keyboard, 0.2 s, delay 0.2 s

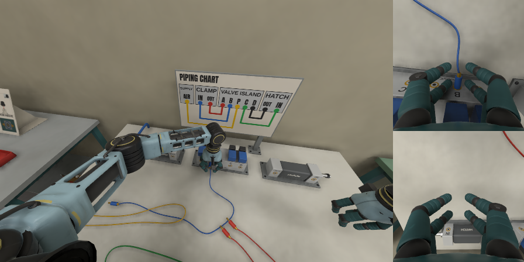R 464 472 111, 0 100 0, -98 0 19, 22, tips 19 -19 131, 19 19 131, -19 19 131, -19 -19 131. L 67 571 350, -1 100 -4, -100 -1 7, 24, tips 19 20 131, 19 -20 131, -19 -20 131, -19 20 131. Base. Head 11 43. Camera 630, 0 68 73, 100 0 0

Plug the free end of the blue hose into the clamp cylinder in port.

L> a38 r10 s16 q8 x1 index 0 1 0
